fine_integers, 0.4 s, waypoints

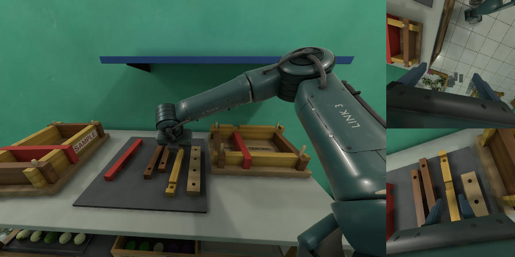R 532 -153 922, 47 -25 -85, -48 -88 0, 38. L 400 422 1156, 0 -1 -100, -94 34 0, 110. Base. Camera 113 -36 1239, 81 -34 -47, -39 -92 0
53174,-15337,92206,28070,-7127,8066,3849,40041,42227,115578,18060,-25662,108,11000,0,0,0

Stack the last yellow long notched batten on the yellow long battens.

53294,-15370,88420,28083,-7115,8062,3849,40059,42216,115581,18059,-25660,108,11000,-2,5,1
